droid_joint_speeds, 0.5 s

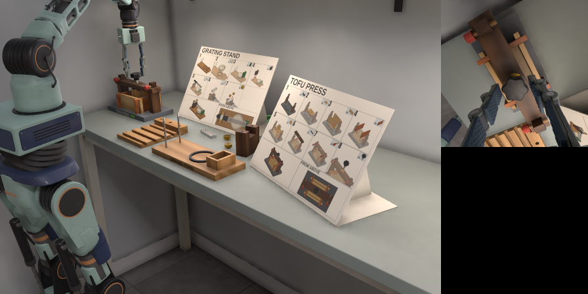R joints -13 55 16 57 -14 69 -40, 639 232 174, 0 0 -100, 92 -39 0, 52. Torso joints 453. Base. Camera -738 -1237 612, 74 56 -37, 59 -81 -5

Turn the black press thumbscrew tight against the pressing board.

[0.18, 0.05, 0.39, 0.02, -0.34, 0.05, -1.92, 0.62, 0.000, 0.000, 0.000, 0.000]
